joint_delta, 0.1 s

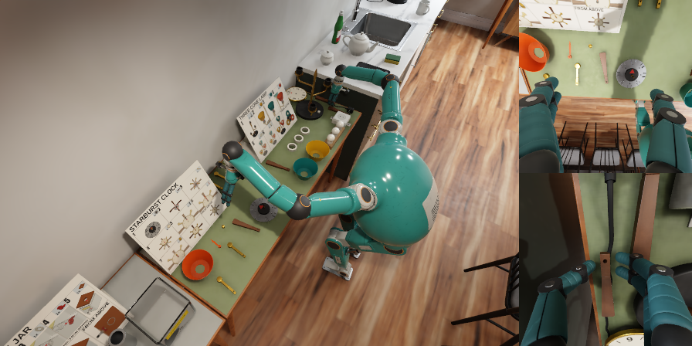R joints 111 100 -93 75 108 -78 -93, 510 -569 20, 1 1 -100, 0 100 1, 28, tips 0 -23 146, 12 22 146, -12 22 146. L joints 157 89 -104 63 -73 113 -84, 519 480 291, 0 0 -100, 0 -100 0, 126, tips 0 75 145, 12 -74 147, -12 -74 147. Torso joints 325. Base. Camera 70 1000 1298, 33 -51 -80, -84 -54 0

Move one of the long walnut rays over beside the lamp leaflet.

R493499499500501510500501t500499500i500500500m500500500 L500499500499500500500500 B500500500
